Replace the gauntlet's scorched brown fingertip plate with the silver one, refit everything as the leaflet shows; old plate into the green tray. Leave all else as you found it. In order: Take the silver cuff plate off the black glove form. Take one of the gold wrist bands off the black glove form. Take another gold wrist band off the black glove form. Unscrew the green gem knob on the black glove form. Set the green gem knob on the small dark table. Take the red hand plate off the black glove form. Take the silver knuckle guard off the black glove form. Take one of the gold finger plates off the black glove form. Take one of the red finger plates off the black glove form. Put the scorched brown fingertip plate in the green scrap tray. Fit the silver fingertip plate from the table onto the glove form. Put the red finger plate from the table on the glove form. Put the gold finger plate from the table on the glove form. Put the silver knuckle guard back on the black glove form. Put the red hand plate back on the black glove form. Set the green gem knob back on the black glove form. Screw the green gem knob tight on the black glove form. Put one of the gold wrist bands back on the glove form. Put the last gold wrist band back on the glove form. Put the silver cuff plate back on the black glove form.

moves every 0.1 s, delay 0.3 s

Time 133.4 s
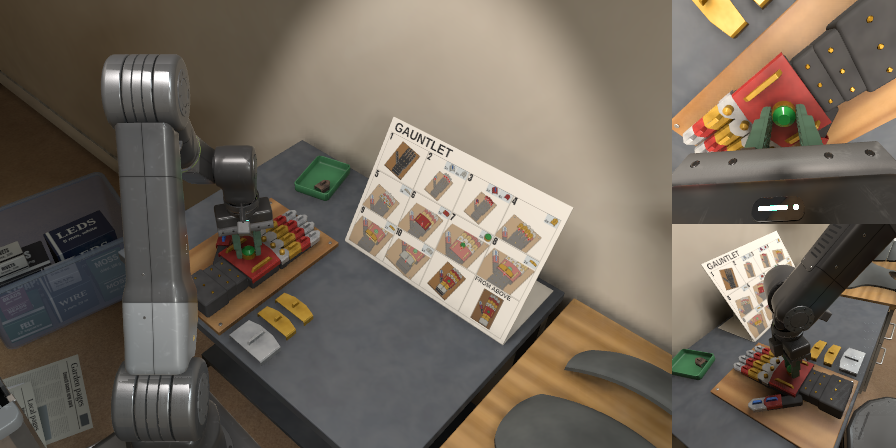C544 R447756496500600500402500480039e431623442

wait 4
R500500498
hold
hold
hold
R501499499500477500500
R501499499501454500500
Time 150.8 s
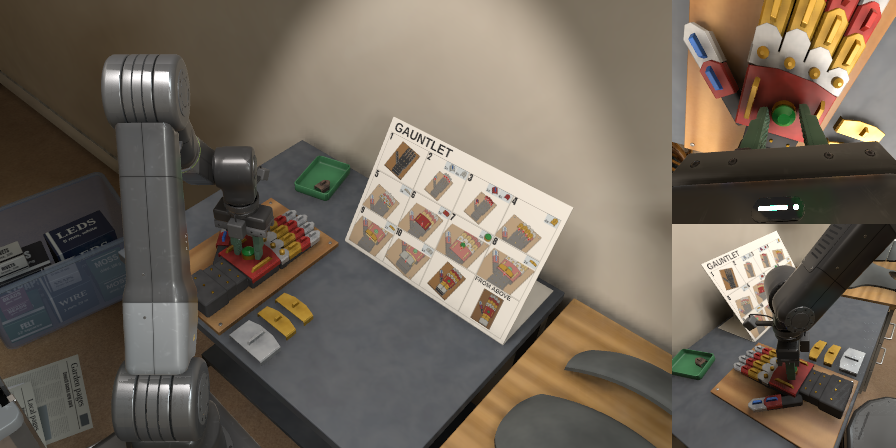C544 R447756496500600500599500490036e431623442

R500499499500444500500
R500499499500445500500
R500499499501445500500
R501499499501445500500
R501499499500444500500
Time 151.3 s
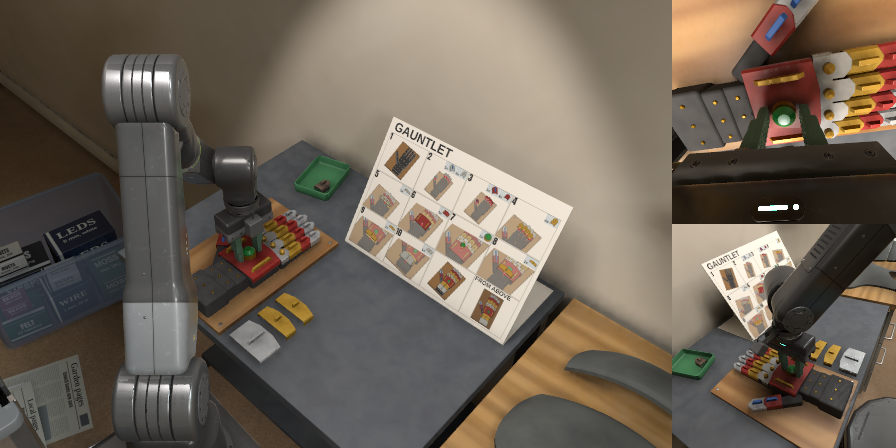C544 R447756496500600500559501581036e431623443

R500500499500444499500
R500500499501445500500
R500499498500445500500
R501499499500444500500
R500499499500444500500
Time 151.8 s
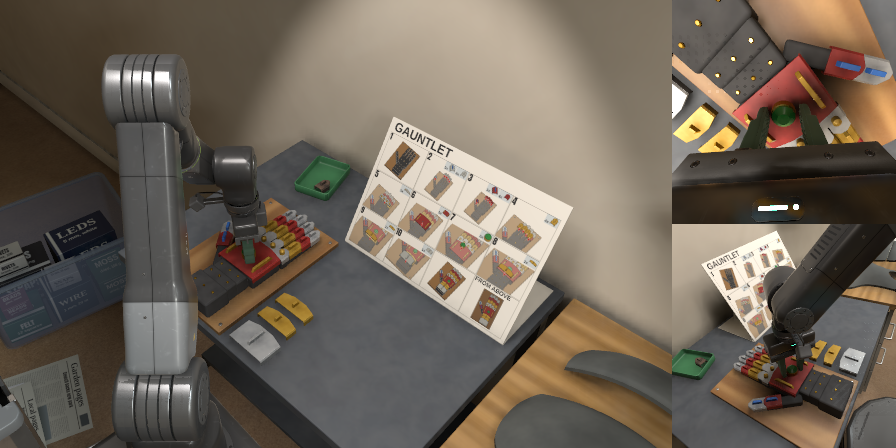C544 R447756496500600500460500592036e431623443

R500499499500449500500
R500499499501468500500
R500499499501488500500
hold
R500500499500500500464
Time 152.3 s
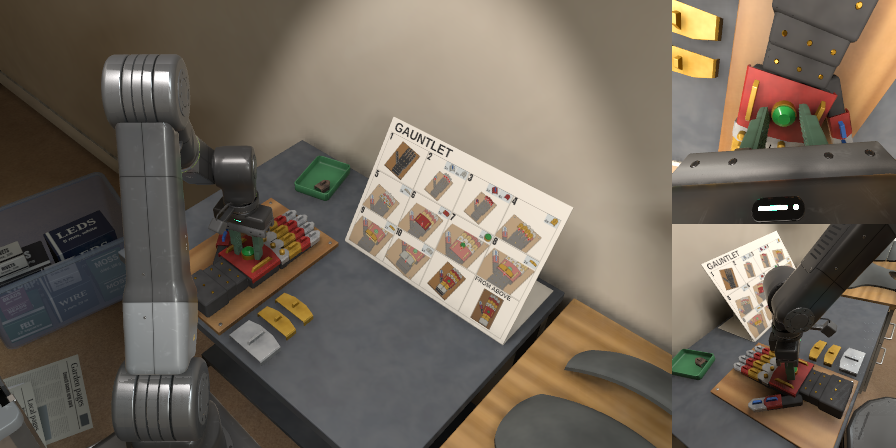C544 R447756496500600500403500526036e431623443

hold
hold
hold
hold
hold
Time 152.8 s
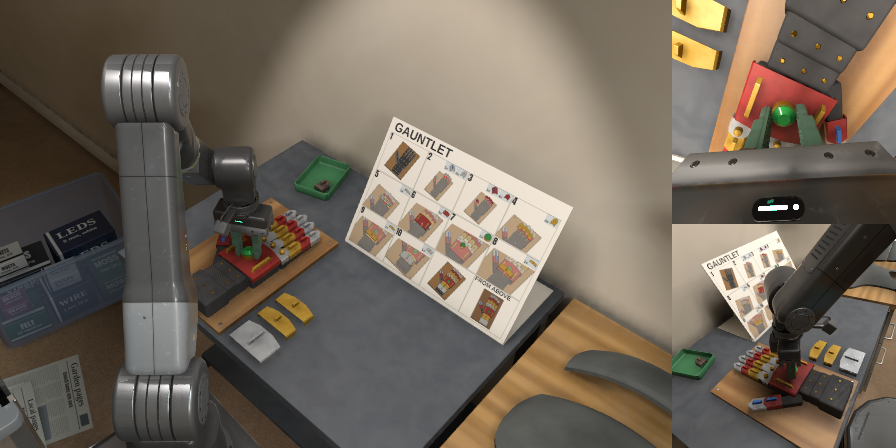C544 R447756496500600500403500524029e431623443

R500499499500524500500
R500499499500547501500
R500499499500555501500
R500499499500555500500
R500499499500555500500
R500499499500556500500
R500499499500556500500
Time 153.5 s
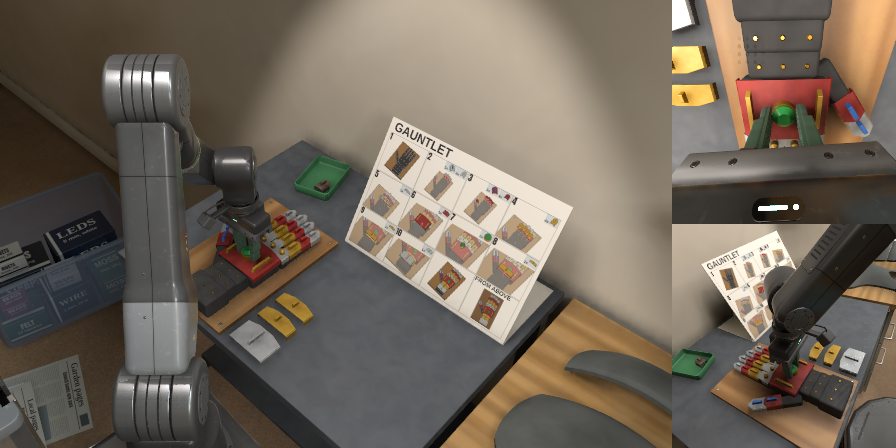C544 R447756496500600500437500578029e431623443

R500499499500556500500
R500499499500555500500
R500499499500555500500
R500498499500556500500
R500498499500556500500
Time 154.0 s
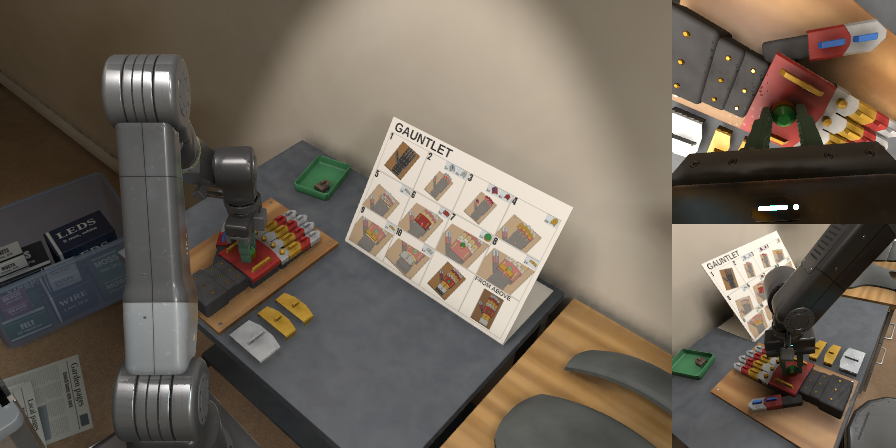C544 R447756496500600500536500593029e431623443

R500498499500555500500
R500498499500555500500
R500498499500556500500
R500498499500556500500
R500498499500555500500
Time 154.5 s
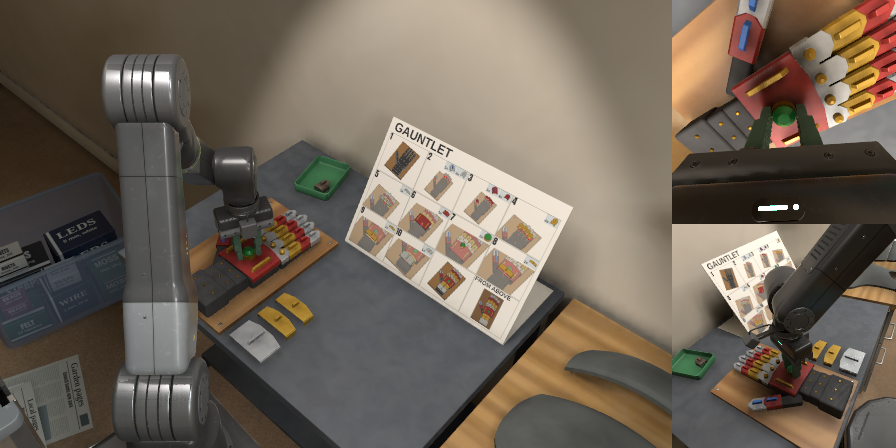C544 R447756496500600500599500516029e431623443

R500498499500555500500
R500498499500556500500
R500498499500556500500
R500498499500556500500
R500498499500555500500
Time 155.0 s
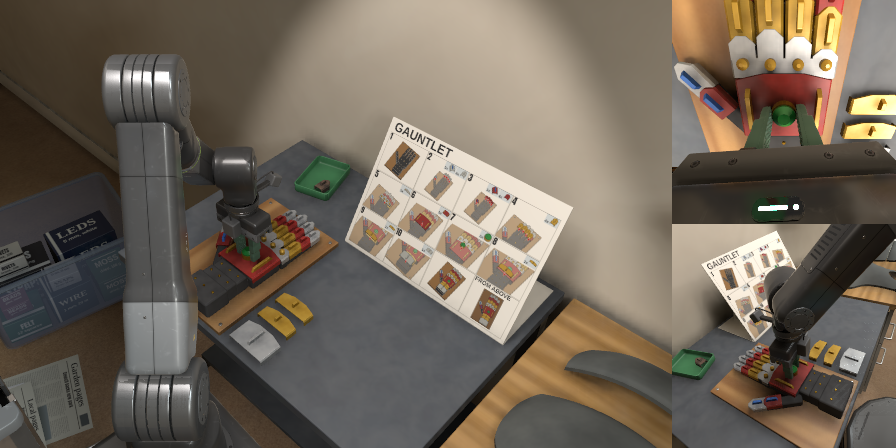C544 R447756496500600500564500423029e431623443

R500498499500555500500
R501498499500556500500
R501498499500556500500
R500498499500555500500
R500498499500555500500
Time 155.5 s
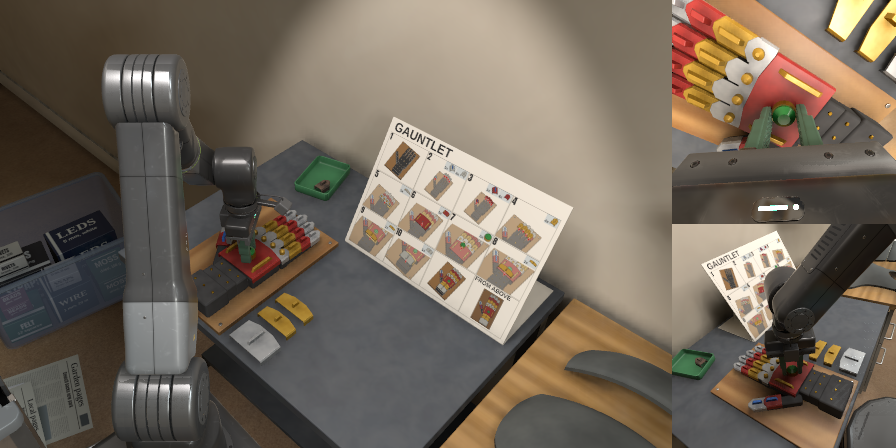C544 R447756496500600500466500406029e431623443

R500498499500552500510
R500498499500533500507
R500498499500512500500
hold
hold
